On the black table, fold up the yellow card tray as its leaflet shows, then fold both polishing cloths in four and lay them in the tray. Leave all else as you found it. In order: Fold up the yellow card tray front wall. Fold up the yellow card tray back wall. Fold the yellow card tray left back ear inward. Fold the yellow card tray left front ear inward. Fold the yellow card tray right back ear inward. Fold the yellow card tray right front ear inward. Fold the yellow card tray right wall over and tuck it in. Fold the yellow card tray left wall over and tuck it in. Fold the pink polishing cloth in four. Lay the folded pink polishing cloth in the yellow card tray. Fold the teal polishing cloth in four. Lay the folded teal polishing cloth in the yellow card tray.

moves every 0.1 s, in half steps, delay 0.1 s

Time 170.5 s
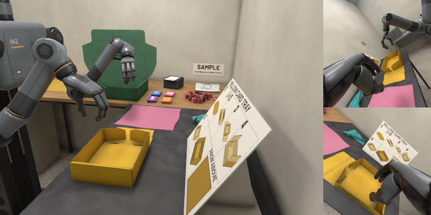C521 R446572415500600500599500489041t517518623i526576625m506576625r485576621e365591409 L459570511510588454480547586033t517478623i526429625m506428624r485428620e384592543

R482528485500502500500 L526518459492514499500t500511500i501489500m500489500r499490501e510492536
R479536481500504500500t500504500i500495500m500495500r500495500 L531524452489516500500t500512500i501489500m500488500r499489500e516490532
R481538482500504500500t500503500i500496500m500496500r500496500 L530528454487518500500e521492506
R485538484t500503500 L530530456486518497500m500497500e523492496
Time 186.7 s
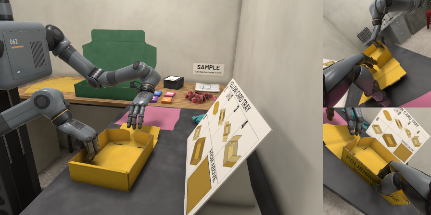C521 R441608409501600499599499485000t517541624i524555624m506554624r487552620e334593408 L477604462494597477525524594096t517512622i529397624m506395624r482395621e415575541

L502508505483500504500t500486501i499514500m500512500r501512500
L501510503478500507500i499512500m500512500r501512500
L502512501476500506500i499512500m500512500r501512500
L503512499478500507500i499506500m500512500r501512500
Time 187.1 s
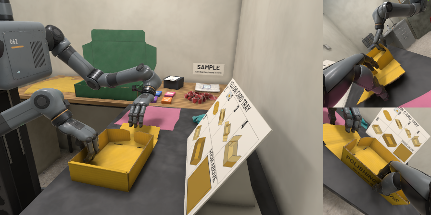C521 R441608409501600499599499485000t517541624i524555624m506554624r487552620e334593408 L477605463490592463524539589067t517496625i527415625m506411624r484411621e413577541

L501510496481500506500t499497498i500505500m500510500r501510500
L502510494486500503500t499491500i500504500m500505500r500505500
L499508491490500503500t500499500i500501500m500501500r500503500
L499504487495500502500t500492500i500505500m500502500
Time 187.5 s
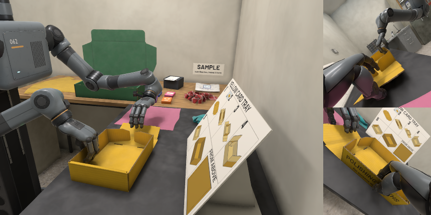C521 R441608409501600499599499485000t517541624i524555624m506554624r487552620e334593408 L476607461487587453523549584055t517491624i526421625m506420625r484420621e412578540

L497506484t500499500i500501500
L498506482t500495500
L498504482t500496500i500502500m500501500r500502500
L498504482t501487499i499507499m500503499r501506500
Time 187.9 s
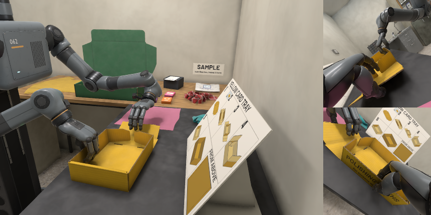C521 R441608409501600499599499485000t517541624i524555624m506554624r487552620e334593408 L475608458487587452522550584049t517488624i526423625m506422625r485422621e412578538

L496504482503500499500t501481497i499511498m500505499
L496504482t500501500i500497500m500499500r500498500
L496504482503500499500
L496506482504500500500t499512501i501492501
